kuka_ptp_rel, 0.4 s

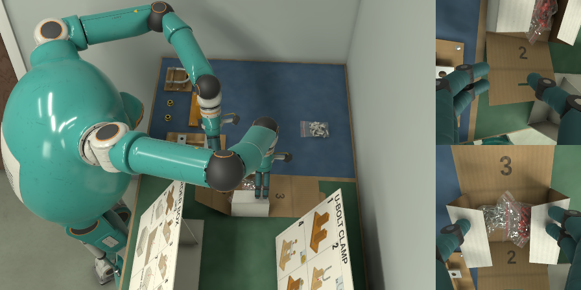R joints 109 83 -114 110 -80 61 -17, 429 -336 88, 1 0 -100, -51 -86 0, 93, tips 0 -56 146, 12 55 147, -12 54 147. L joints 105 15 -82 88 -83 60 -20, 342 -210 113, -9 -35 -93, -37 -85 36, 45, tips 0 31 146, 12 -30 147, -12 -31 147. Torso joints 472. Base. Camera -184 -1197 1557, 30 55 -78, 88 -48 0

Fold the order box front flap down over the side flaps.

R: GRIP(92.5)
L: PTP_REL {A1 -0.28, A2 5.14, A3 -4.18, A4 18.57, A5 -9.92, A6 -3.96, A7 16.17}
L: GRIP(45.4)
